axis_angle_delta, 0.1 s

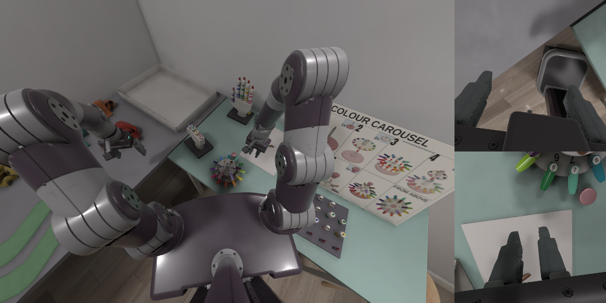R 351 -190 104, -1 1 -100, 66 75 1, 23. L 379 352 183, 1 0 -100, 0 -100 0, 94. Base. Camera 9 -9 744, 50 -7 -86, -14 -99 0

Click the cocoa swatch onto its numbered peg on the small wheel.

right position: 2.7 -5.6 -2.3; rotation: -0.02 -0.02 -1.00 24.3
left position: 0.0 0.0 0.0; rotation: 0.98 0.13 0.15 0.1
base: 0.0 0.0 0.0
